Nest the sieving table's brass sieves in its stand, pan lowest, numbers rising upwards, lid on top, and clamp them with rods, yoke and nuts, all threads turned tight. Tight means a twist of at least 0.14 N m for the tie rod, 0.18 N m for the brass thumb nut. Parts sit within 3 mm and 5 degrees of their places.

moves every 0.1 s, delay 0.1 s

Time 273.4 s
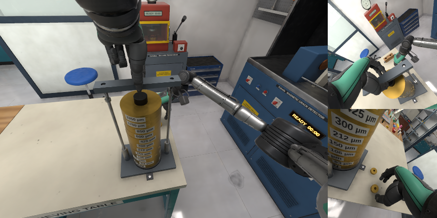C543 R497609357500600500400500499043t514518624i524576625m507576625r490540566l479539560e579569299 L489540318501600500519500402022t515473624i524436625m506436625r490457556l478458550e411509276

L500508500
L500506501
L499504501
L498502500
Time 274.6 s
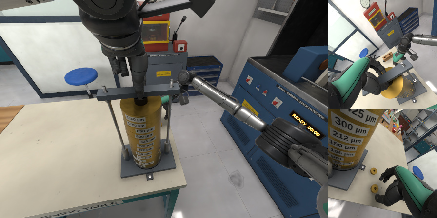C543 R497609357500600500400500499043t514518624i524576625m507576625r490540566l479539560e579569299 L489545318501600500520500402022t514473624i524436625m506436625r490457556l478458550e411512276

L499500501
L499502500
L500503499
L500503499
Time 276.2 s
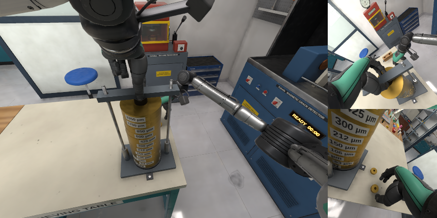C543 R497609357500600500400500499043t514518624i524576625m507576625r490540566l479539560e578569299 L488546318501600500520500402025t515475625i524435625m507436625r490457556l478458550e410513276

Lt500501500i500498500m500498500
L500500499t500502500i500498500m500498500
Lt500506499i500493500m500493500r500501502l501501502
Lt500508499i500491500m500491500r500501504l500501503
Lt500505500l501502506
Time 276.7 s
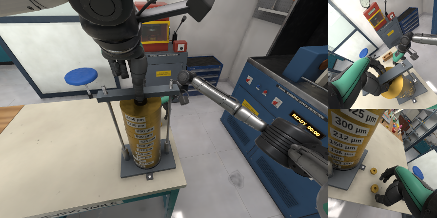C543 R497609357500600500400500499043t514518624i524576625m507576625r490540566l479539560e578569299 L488546318501600500519500402039t514481624i524428625m507428625r490458558l478459552e410513276

Lm500496500r500501506l500501503
Li499499500r500501505
Lr500501505l500500502
Lr500500502
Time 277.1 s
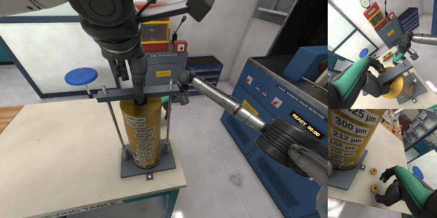C543 R497609357500600500400500499043t514518624i524576625m507576625r490540566l479539560e578569299 L488546318501600500519500402044t514483625i524424625m507424625r490459564l478460556e410513276

Lr500500501
L500498500r500500501l500500502
L500494500
L499487499
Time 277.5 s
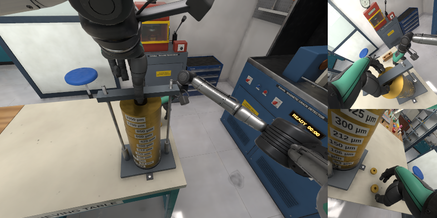C543 R497609357500600500400500499043t514518624i524576625m507576625r490540566l479539560e578569299 L488545318501600500519500402044t514483625i523424625m507424625r490460566l478460558e410513276

L497478498l501501501
L492475497500501500500
L485480497500506500500
L476488495500512500500
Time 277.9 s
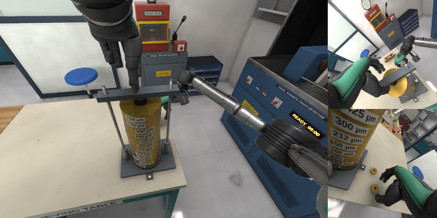C543 R497609357500600500400500499043t514518624i524576625m507576625r490540566l479539560e578569299 L485536317501600500516500401044t514483625i523424625m507424625r490460566l479461560e407510273

L466493493500517500500
L459495491501519500500e459515465
L456495490501519500500
L456494490500519500500
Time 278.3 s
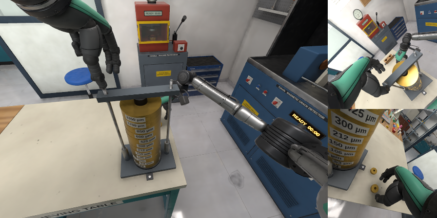C543 R497609357500600500400500499043t514518624i524576625m507576625r490540566l479539560e579569299 L472534314501600500493500400044t514483625i523424625m507424625r490460566l479461560e396514264

L457495491500520501500
L457495491500520501500
L457495491500519500500
L459495491500518500500
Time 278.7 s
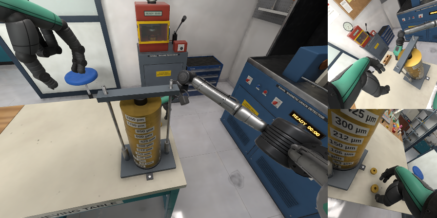C543 R497609357500600500400500499043t514518624i524576625m507576625r490540566l479539560e578569299 L451532310501600500462500407044t514483625i523424625m507424625r490460566l479461560e381524243

L464496493501516501500
L473497494501513501500
L482498496500509500500
L490498498499505500500
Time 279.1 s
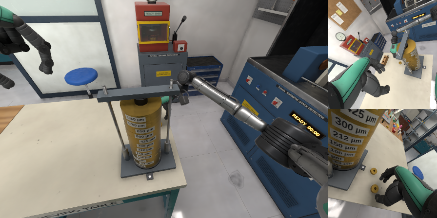C543 R497609357500600500400500499043t514518624i524576625m507576625r490540566l479539560e579569299 L439530307501600501445501416044t514483625i523424625m507424625r490460566l479461560e378527233

hold
hold
L500500500
hold
hold
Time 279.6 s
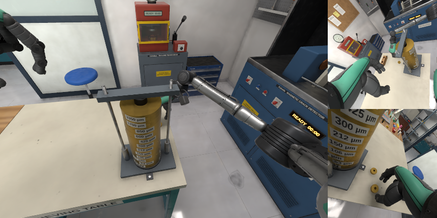C543 R497609357500600500400500499043t514518624i524576625m507576625r490540566l479539560e578569299 L437530307501600500444500417044t514483625i523424625m507424625r490460566l479461560e378527233

R500503500
R500507500
R499513499
R498518499
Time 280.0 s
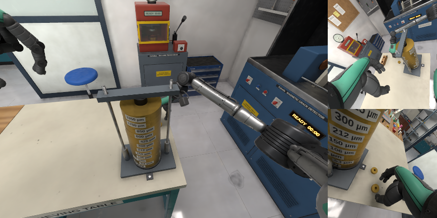C543 R497610357500600500400500499043t514518624i524576625m507576625r490540566l479539560e578569299 L437530307501600500444500417044t514483625i523424625m507424625r490460566l479461560e378527233

R499520499
R499518499t501503500i500497500m499498500
R500514499t501505500i500498500m499499500
R500510499t501511498i500495499m500496499r500501498l500500498
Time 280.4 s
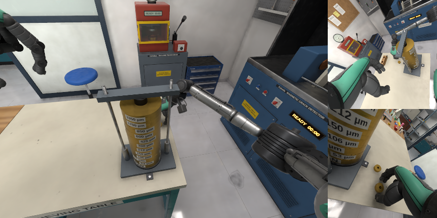C543 R497618357500600500400500499041t515519624i524575625m506575625r490540566l479539560e577572298 L437530307501600500444500417044t514483625i523424625m507424625r490460566l479461560e378527233

R500504500t500502500i500499500m500499500r500501500l500501500
Rt500507499i500496500m500496500r500500499l500500499
Rt499495501i500501501m500500501r500500501l500500501
Rt500502500i500496500m500496500
Rt500497500i500495500m500496500
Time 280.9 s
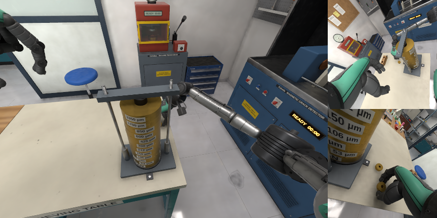C543 R497620357500600500400500499031t515526624i524571625m506572625r490540565l479539559e577573297 L438530307501600500444500417044t514483625i523424625m507424625r490460566l479461560e378527233

Rt500499500i500494500m500495500
Ri500495500m500496500
Ri500495500m500495500
Rt500499500i500494500m500495500
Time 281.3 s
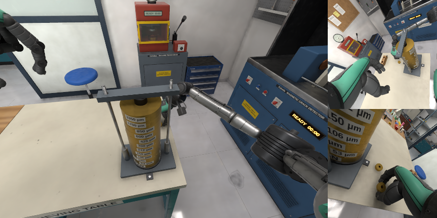C543 R497620357499600500400499499028t515524624i524566626m506567625r490541566l479539560e577573297 L438530307501600500444500417044t514483625i523424625m507424625r490460566l479461560e378527233

Ri500494500m500495500
Rt500505499i500498499m500499499
Rt501514497i499497498m500498498r500500498l500500498
Rt502521495i499494497m500495497r500500497
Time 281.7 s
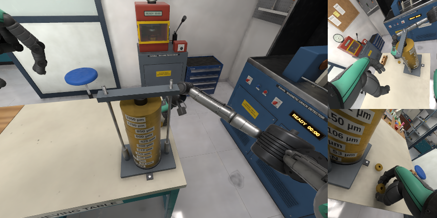C543 R497620357499600500400499499025t515522624i524561626m506562625r490541566l479539560e577573297 L438530307501600500444500417044t514483625i523424625m507424625r490460566l479461560e378527233

Rt502520495i498491497m500492497l501500497
Ri498490497m500490497r500500497
Rm499490496r500500497l501501498
Rr500500497l501500498
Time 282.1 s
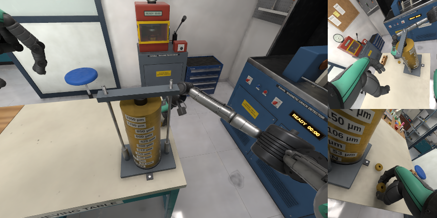C543 R497620357500600500400500499022t515526624i524562625m507564625r490540562l479539557e577573297 L437530307501600500444500417044t514483625i523424625m507424625r490460566l479461560e378527233

Rr500500497l500500498
R500497500 L501502501500501500500
R500493500r500501497l500500498 L504505503500503500500
R500485500 L508512506500506500500e500502503
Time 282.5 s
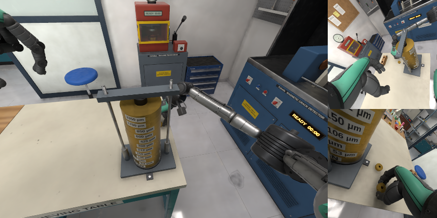C543 R497620357500600500400500499022t515525624i524562625m505563625r491540559l479540554e577573297 L438531307501600500443500418044t514483625i523424625m507424625r490460566l479461560e378527233

R500476500 L513521511500510500500e501502506
R501469498t501519495r499501499l500501499 L518530516501514500500e503507513
R503467497 L523537519501517500500
R505465494499501500500 L525542521500519500500
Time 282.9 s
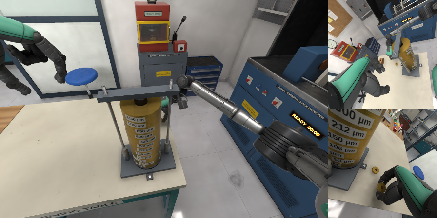C543 R497611356499600501400499499022t515525624i524562625m505563625r490541557l479540552e578570299 L443539312501600500432500426044t514483625i523424625m507424625r490460566l479461560e379529237

R507460490499502500500r500501499l500501499 L526542522500519500500
R510455487500503500500 L526542523501519500500
R512451485500503500500e519484500 L526543522501519500500
R513450484499503500500e517482500 L526543522501520500500
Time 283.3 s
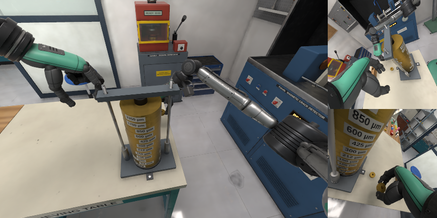C543 R500594352500600500400500502022t515526624i524562625m505563625r490542556l478541551e584566299 L454557321500600499414500448044t514483625i523424625m507424625r490460566l479461560e383535248

R513449485499503500500e514482501 L526543522501520500500
R512449485499503501500 L526542522501519499500
R512449485499503501500 L526543522501519499500
R512449485499502500500 L526542522501519500500e531516530
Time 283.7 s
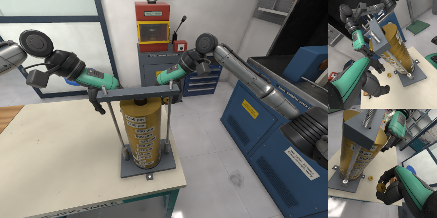C543 R507571345499600500400499506022t515526624i524562625m505563625r490543556l478541551e591557299 L466578332501600499402501479044t514483625i523424625m507424625r490460566l479461560e395546265

R513449484500502500500 L526542522501519500500e534514529
R513449484500503500500 L525542522501519500500e539514528
R513449485499503500500 L526542521501520500500e545515527
R510449483499503500500 L523537519502517500500e543511523
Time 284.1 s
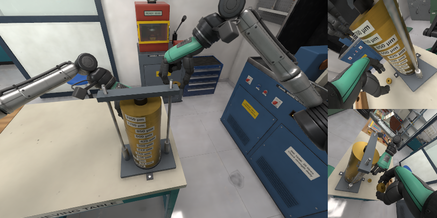C543 R512552339499600501400499510022t515526624i524562625m505563625r490543556l478541551e594551300 L475594340501600499400501504044t514483625i523424625m507424625r490460566l479461560e407550275

R506452481499504500500 L517532514501513500500
R496460478500503500500 L510523509501508500500
R485474478500502500500 L504517504501504500500
R481487481t500519495 L500510501
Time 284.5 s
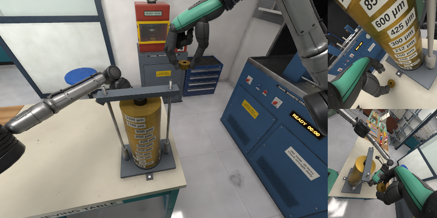C543 R514533331499600500401499515022t515526624i524562625m505563625r490543556l478541551e592542302 L483608346501600499403501524044t514483625i523424625m507424625r490460566l479461560e422555282

R485495487500501500500 L499504500
R492498493500501500500
hold
hold
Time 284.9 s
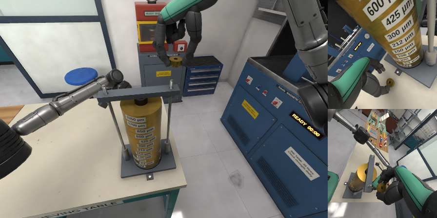C543 R508529325500600500401500516022t514525624i523561625m505563625r490543556l478541551e589540304 L483611347501600500403501525044t514483625i523424625m507424625r490460566l479461560e424556283

R500500500
hold
hold
hold
L500503501
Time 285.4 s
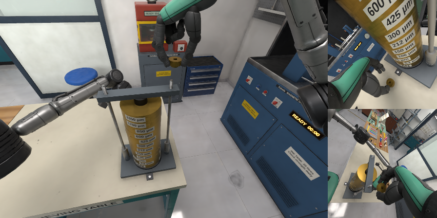C543 R508530325500600500401500516022t514525624i523561625m505563625r490543556l478541551e589540304 L483611347501600500403501525044t514483625i523424625m507424625r490460566l479461560e424556283

L499507502
L498514503
L496519504
L497520503
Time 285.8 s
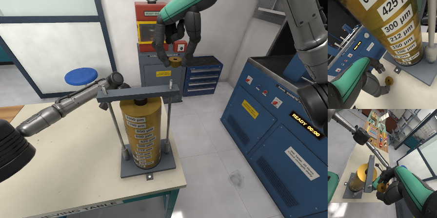C543 R508530325500600500401500516022t514525624i523561625m505563625r490543556l478541551e589540304 L482615348501600500403501525044t514483625i523424625m507424625r490460566l479461560e425557283

L499518502t501496500i500502500m500503500
L500514501t501495499i500501500m500502499r500500499
L500510500t501489498i500504500m500505499r500500498l500500498
L499505500t500499500i501500500m500501500r499500500l501500500
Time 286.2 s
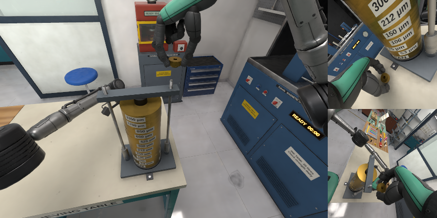C543 R508530325500600500401500516022t514525624i523561625m505563625r490543556l478541551e589540304 L482623348501600499403501525036t515477624i523426625m507427625r490460565l479461559e429560283

Lt500494500i500503500m500503500r500500499l500500499
Lt500504501i500500501m500499501r500500501l500500501
Lt500500501i500502500m500502500
Lt500497500i500505500m500504500
Li500506500m500505500
Lt500495500i500505500m500505500
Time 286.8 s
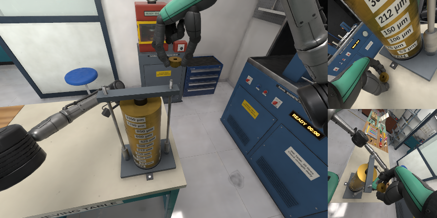C543 R508530325500600500401500516022t514525624i523561625m505563625r490543556l478541551e589540304 L482623348501600500403501525031t515476625i524429625m507430625r490460566l479461559e429560283

Lt500496500m500505500
Lt500501500i500501500m500505500
Lt500496499i500504499m500501499
L500500500t501487497i499507498m499504498r500500498l500500498
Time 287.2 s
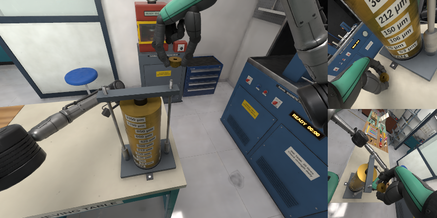C543 R508530325500600500401500516022t514525624i523561625m505563625r490543556l478541551e589540304 L482623348501600500403501525025t515473625i524433626m507435626r490460566l479461560e429560283

Lt501483496i499508498m499505498r500500497l501500497
Lt501485496r500500497
Lt501485496i499509498m500506498r500500497l501499497
Lm500507498r500500497
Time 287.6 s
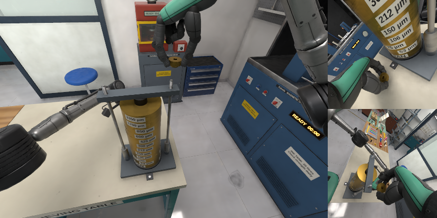C543 R508530325500600500401500516022t514525624i523561625m505563625r490543556l478541551e589540304 L482623349501600500403501525022t515471624i524434626m506435625r490460563l479461557e429560283

Lt502485495m500507497r500500497l500500498
Lt502484495r500500497l500500498
Ll500500498
L500499500t502483495i498510497r500499497l500499498
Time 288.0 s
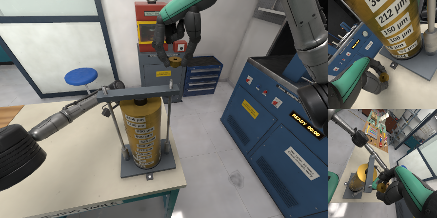C543 R508530325500600500401500516022t514525624i523561625m505563625r490543556l478541551e589540304 L482623349501600500403501525022t515471624i524434626m506435625r490460559l479460554e429560283

L500494499l500499498
L500487499m500507497
L499476500t502482494r499499499l500499499
L496467500500499500500m500508497e486485501
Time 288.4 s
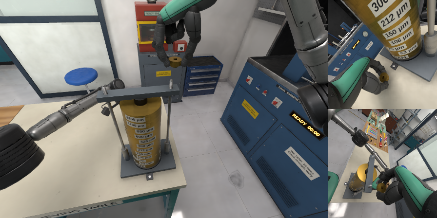C543 R508530325500600500401500516022t514525624i523561625m505563625r490543556l478541551e589540304 L482621348501600500403501525022t515471624i524434626m506435625r490459557l479459552e428559283

Rt502519495 L490463498500493500500t502480494i498511497r500499499
L484465497500487500500r500498499
L479467497499483500500
R499499499 L476467496499481500500
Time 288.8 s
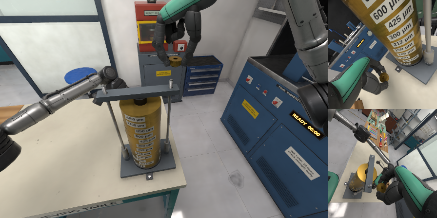C543 R508529325500600500401500516022t514525624i523561625m505563625r490543556l478541551e589540304 L478606348500600500401500515022t515471624i524434626m506435625r490458556l478458551e418554281

L476465493500480500500
L479464491500481500500
L484466489499481499500e472485481
L489469488499480499500e475484481
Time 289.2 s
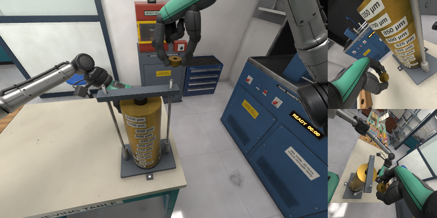C543 R508529325500600500401500516022t514525624i523561625m505563625r490543556l478541551e589540304 L468592345500600500401500487022t515471624i524434626m506435625r490457556l478458551e404549273

L491468487499480500500
L492466485499481500500
L492464484499481500500
L491464484500480500500
